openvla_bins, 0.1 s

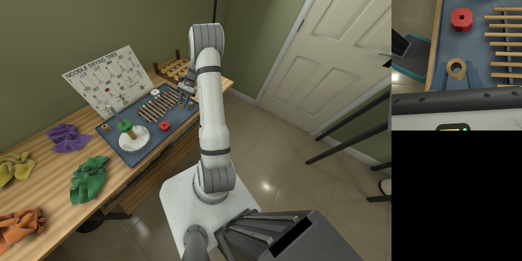R -88 -160 811, -37 87 32, -83 -46 30, 31. Base. Camera 673, 0 -55 -84

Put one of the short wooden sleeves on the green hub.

117 126 108 128 128 128 1 128 128 128
